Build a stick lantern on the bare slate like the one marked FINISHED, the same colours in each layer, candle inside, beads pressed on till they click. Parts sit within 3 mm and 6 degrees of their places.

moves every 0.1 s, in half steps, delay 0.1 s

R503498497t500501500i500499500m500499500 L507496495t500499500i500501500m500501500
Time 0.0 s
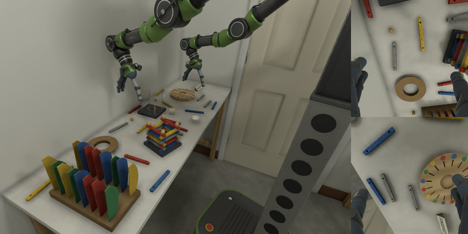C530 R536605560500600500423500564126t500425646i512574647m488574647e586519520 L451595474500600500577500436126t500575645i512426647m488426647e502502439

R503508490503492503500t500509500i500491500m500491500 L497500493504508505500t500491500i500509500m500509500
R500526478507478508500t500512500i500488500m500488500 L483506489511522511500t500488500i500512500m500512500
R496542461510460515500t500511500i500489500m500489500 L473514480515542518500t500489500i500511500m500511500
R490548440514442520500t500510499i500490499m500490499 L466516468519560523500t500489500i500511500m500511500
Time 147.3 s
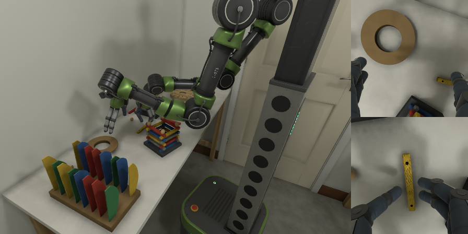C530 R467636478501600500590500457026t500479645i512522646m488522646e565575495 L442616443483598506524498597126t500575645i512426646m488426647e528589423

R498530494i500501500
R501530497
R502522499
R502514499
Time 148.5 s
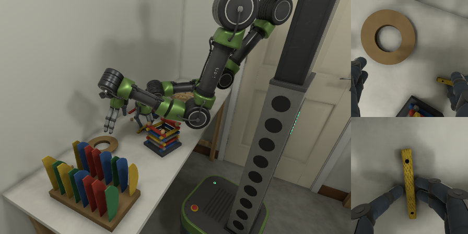C530 R466642476500600500591500457018t500482646i512518647m488517647e564575495 L442616443483598506524498597126t500575645i512426646m488426647e528589423

Rt500505500i500494500m500494500
Rt500501500i500494500m500498500
Rt500508496i500494497m500493497
Rt500516492i500489494m500487494
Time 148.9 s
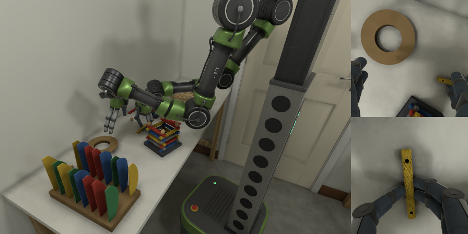C530 R466642476500600500590500457011t500485646i512513648m488513648e564575495 L442616443483598506524498597126t500575645i512426646m488426647e528589423

Rt500522489i500485492m500483492
Rt500520490
R504486501
R505464502
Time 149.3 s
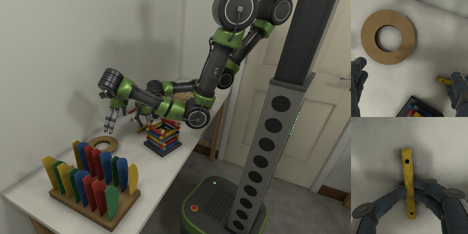C530 R466642477500600500590500457008t500487644i512513646m488512647e564575495 L442616443483598506524498597126t500575645i512426646m488426647e528589423

R512438511i500484493
R526418527
R548408547
R571406564
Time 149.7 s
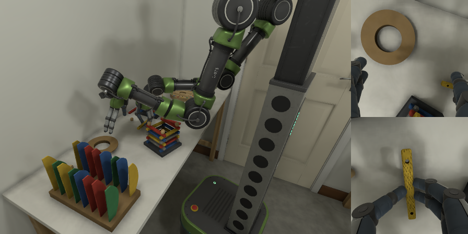C530 R467635478500600500590501457008t500488644i512513646m488512647e567576496 L442616443483598506524498597126t500575645i512426646m488426647e528589423

R586410578
R590416589499498498500
R583422604499496498500
R569430618499494498500
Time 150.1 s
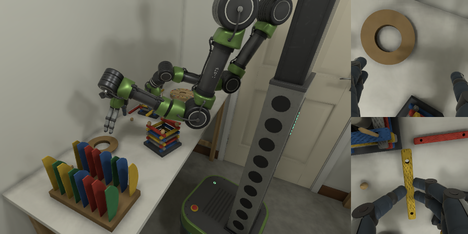C530 R479620489499600500590501457008t500488644i512513646m488512647e578583501 L442616443483598506524498597126t500575645i512426646m488426647e528589423

R550440625
R532452622
R518468606
R509484586
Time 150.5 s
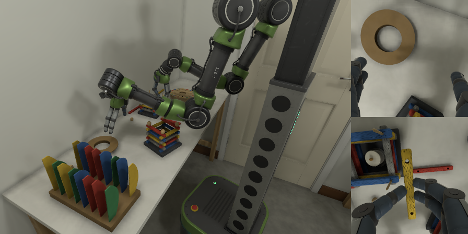C530 R488611508500600499592500460008t500488644i512513646m488512647e584586508 L442616443483598506524498597126t500575645i512426646m488426647e528589423

R504496560
hold
hold
hold
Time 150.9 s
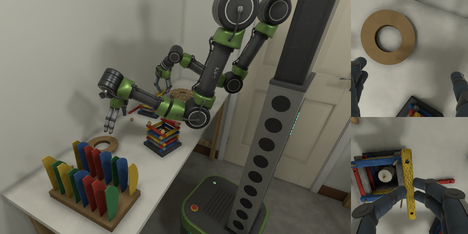C530 R488609519500600499592500460008t500488644i512513646m488512647e584586511 L442616443483598506524498597126t500575645i512426646m488426647e528589423

hold
hold
R489500500501498502500
R477500500
R468504500
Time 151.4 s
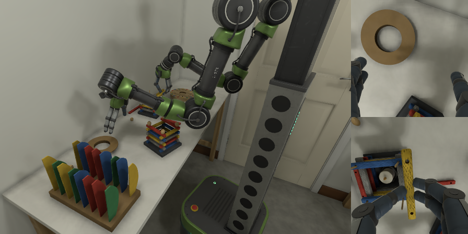C530 R488609520500600500592500460008t500488644i512513646m488512647e584586511 L442616443483598506524498597126t500575645i512426646m488426647e528589423

R470506500500498500500
R480508498t500518491m500483492
R489508500
R498514501
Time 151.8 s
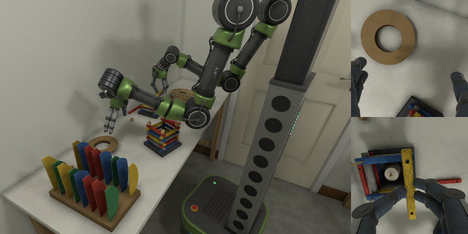C530 R483610520500600500592500461008t500488644i512513646m488512647e580585511 L442616443483598506524498597126t500575645i512426646m488426647e528589423

R503522501
R504538501
R504550501
R502548499
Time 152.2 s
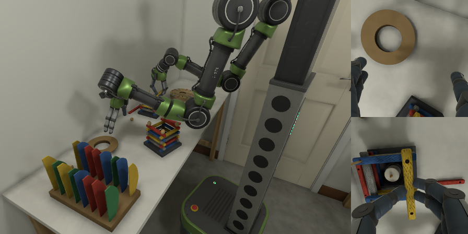C530 R483614520500600500592500461008t500487644i512513646m488512647e582585511 L442616443483598506524498597126t500575645i512426646m488426647e528589423

R502536499
hold
hold
hold
